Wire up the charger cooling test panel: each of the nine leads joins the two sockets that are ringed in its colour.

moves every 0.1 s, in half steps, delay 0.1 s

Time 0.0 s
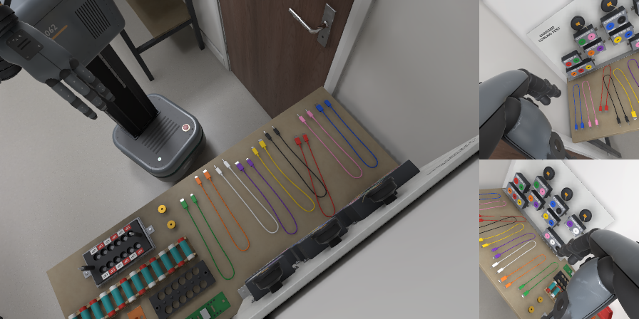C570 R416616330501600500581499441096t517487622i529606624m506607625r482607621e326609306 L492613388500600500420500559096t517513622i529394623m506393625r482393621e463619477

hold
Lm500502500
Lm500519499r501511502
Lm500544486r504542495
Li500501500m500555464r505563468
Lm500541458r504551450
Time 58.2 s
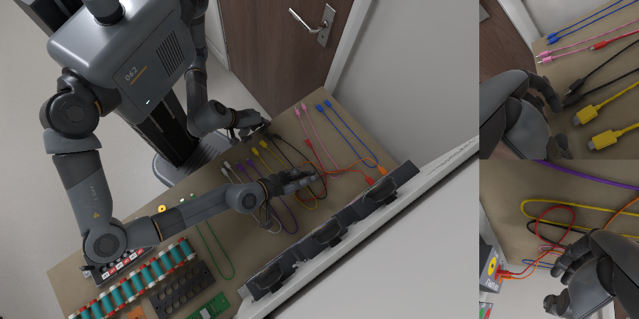C570 R539708306595479523511591540024t517526624i525567625m506567624r487540567e409670261 L497729350513598482422499437015t517475608i526432609m506456575r487460566e444707424

L503518498
L505510493
L510504487
L516504482t501501500
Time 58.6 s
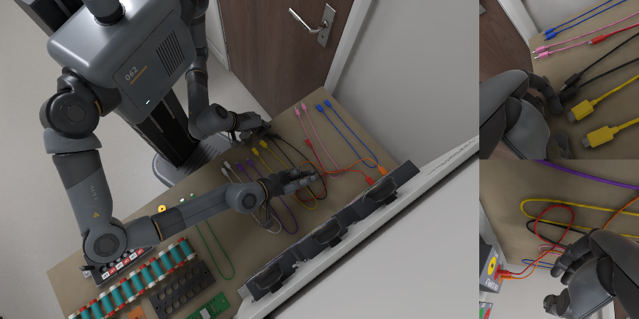C570 R539707307595479523511591540024t517526624i525567625m506567624r487540567e409670261 L497732349513598482422499438014t517475607i526432609m506456575r487460566e444707424

L519504479
L518504481
L515502483t501501501
L511502489
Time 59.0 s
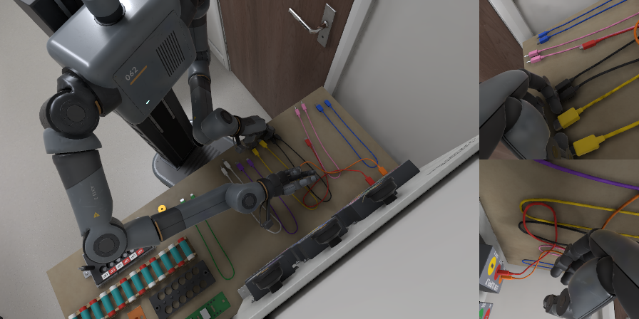C570 R539708307595479523511591540024t517526624i525567625m506567624r487540567e409670261 L501732345513598482422499438015t517475607i526432609m506456575r487460566e447708420

hold
L503502498
hold
Lt500500501i500499501
Lt500498501i500502501
Lt500495500i500505500
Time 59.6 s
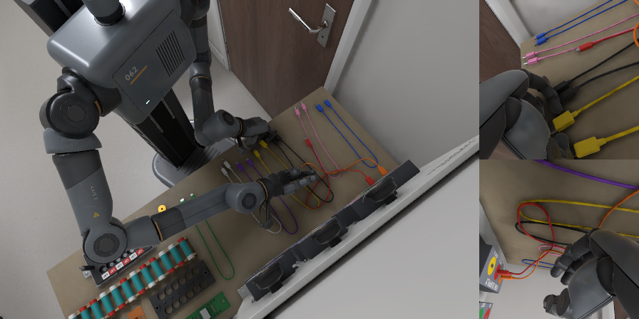C570 R539707307595479523511591540024t517526624i525567625m506567624r487540567e409670261 L502732344512598482422499438015t517476607i526432609m506456575r487460566e447708418

L502504499
Li500505500
Li500505500
Lt500499500i500505500
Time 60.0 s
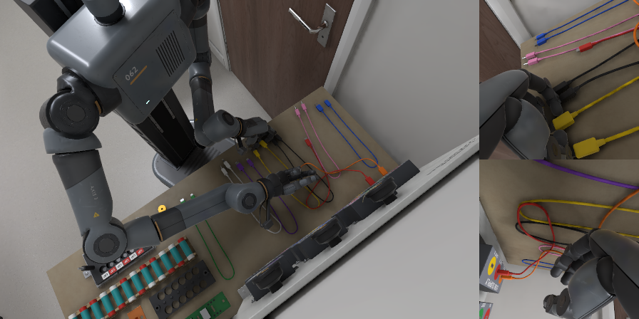C570 R539707307595479523511591540024t517526624i525567625m506567624r487540567e409670261 L502732344513598482422499437009t518471607i525437609m506456575r487460566e447708418

Lt500498501i500505500
Lt500501500i500501499
Lt501496498i500504497m500500498r500500498
Lt501492497i499508495m500500497r500500497
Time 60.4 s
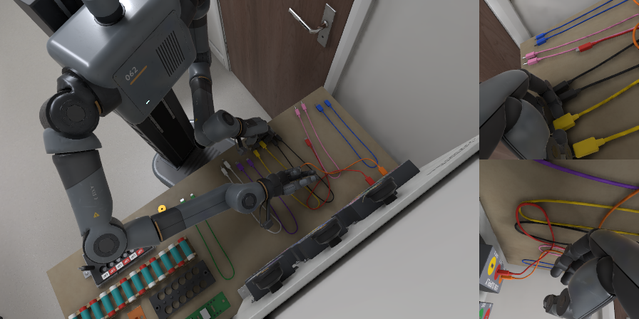C570 R539707307595479523511591540024t517526624i525567625m506567624r487540567e409670261 L502732344513598482422499438006t517470607i525441609m506456575r487460566e447708418

Lt501491497m500500497
Lt501491497i499509496m500500497r500500497
Lm500500497r500500497
Lt502491497i499510495m500500497
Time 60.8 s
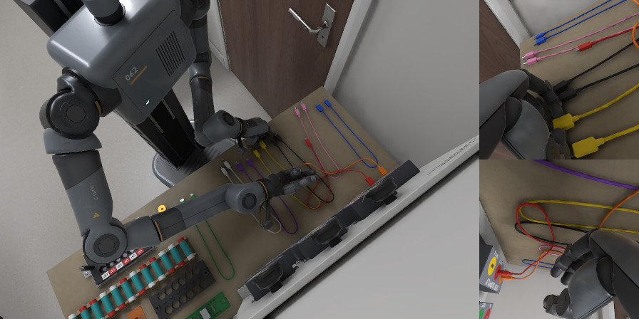C570 R539708306595479523511591540024t517526624i525567625m506567624r487540567e409670261 L502732344512598482422499438004t517469606i525442608m506456571r487460563e447708418

Lm500500497r500500497
hold
L500500500m500500497r500499497
L500492500
